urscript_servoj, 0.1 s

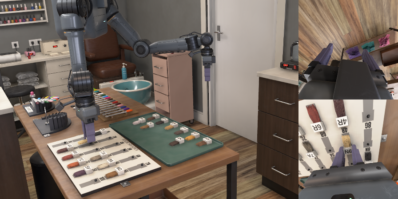R joints -1 -1 68 112 1 -111 -107, 174 -594 39, 0 0 -100, -61 80 0, 25. L joints 34 -3 -7 67 5 -101 3, 613 183 55, 0 0 -100, 0 -100 0, 94. Torso joints 545. Base. Camera 573 -1651 511, -15 94 -30, 99 14 -7
servoj([-0.0173, -0.0186, 1.1911, 1.9584, 0.0251, -1.9325, -1.8651]) # right
rq_move(187) # right
servoj([0.5962, -0.0581, -0.1147, 1.1666, 0.0853, -1.7659, 0.0438]) # left
rq_move(0) # left
set_torso([0.545])
set_base([0.000, 0.000, 0.0000])

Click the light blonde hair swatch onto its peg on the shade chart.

servoj([-0.0188, -0.0248, 1.1895, 1.9452, 0.0244, -1.9127, -1.8630]) # right
rq_move(252) # right
